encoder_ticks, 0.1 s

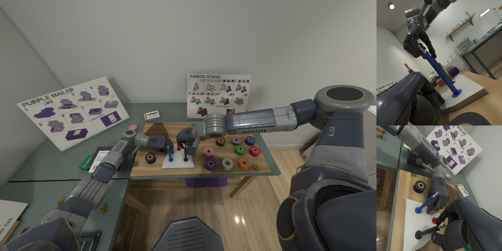R joints 40 96 -108 112 67 -39 36, 432 -49 135, 0 -2 -100, 66 75 -1, 7, tips 14 32 124, 16 62 125, 7 45 65, -10 43 59, -22 40 52. L joints 19 46 -52 36 113 -91 -109, 486 25 27, -16 -63 -76, 20 73 -65, 0, tips 21 -44 80, 17 -51 125, 6 -44 75, -10 -40 66, -23 -38 59. Torso joints 581. Base. Camera 110 -12 642, 67 -10 -73, -15 -99 0
2503,3142,822,3324,2812,1599,2455,7,14,32,124,16,62,125,7,45,65,-10,43,59,-22,40,52,2269,2576,1453,2456,3339,1008,811,0,21,-44,80,17,-51,125,6,-44,75,-10,-40,66,-23,-38,59,581,0,0,2048

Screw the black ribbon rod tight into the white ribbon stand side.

2515,3148,818,3267,3052,1660,2094,8,15,31,124,15,62,125,7,44,72,-10,41,65,-21,40,58,2261,2573,1451,2440,3332,1014,801,0,21,-44,80,18,-46,123,6,-44,75,-10,-41,66,-23,-38,59,580,0,0,2048
